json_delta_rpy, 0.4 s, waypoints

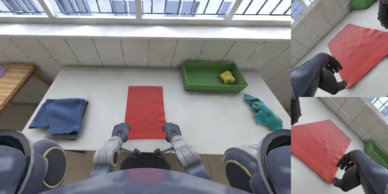R 247 -117 851, 9 1 -100, 99 14 9, 31, tips 15 24 124, 21 70 125, 4 70 125, -13 70 122, -28 72 109. L 247 106 853, 9 -1 -100, -99 14 -9, 31, tips 15 -24 124, 21 -70 125, 4 -70 125, -12 -70 122, -27 -73 110. Base. Head 0 58. Camera 99 0 1485, 53 0 -85, 0 -100 0

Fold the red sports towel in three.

{"right": {"position": {"x": -7.6, "y": -2.5, "z": -59.9}, "rotation": {"roll": 0.0, "pitch": 0.0, "yaw": 0.5}, "grip": 0.33, "thumb": {"thumb_x": -0.1, "thumb_y": -0.3, "thumb_z": 0.0}, "index": {"index_x": 0.0, "index_y": 0.1, "index_z": 0.0}, "middle": {"middle_x": 0.0, "middle_y": -0.2, "middle_z": -0.7}, "little": {"little_x": 0.0, "little_y": -0.1, "little_z": 0.0}}, "left": {"position": {"x": -8.5, "y": -5.0, "z": -60.3}, "rotation": {"roll": 0.0, "pitch": 0.0, "yaw": 0.5}, "thumb": {"thumb_x": -0.1, "thumb_y": -0.5, "thumb_z": 0.0}, "index": {"index_x": 0.0, "index_y": -0.1, "index_z": 0.0}, "middle": {"middle_x": 0.0, "middle_y": 0.8, "middle_z": 0.1}, "little": {"little_x": 0.1, "little_y": -0.3, "little_z": 0.0}}, "base": {"forward": 0.0, "left": 0.3, "turn_left": 0.0}}
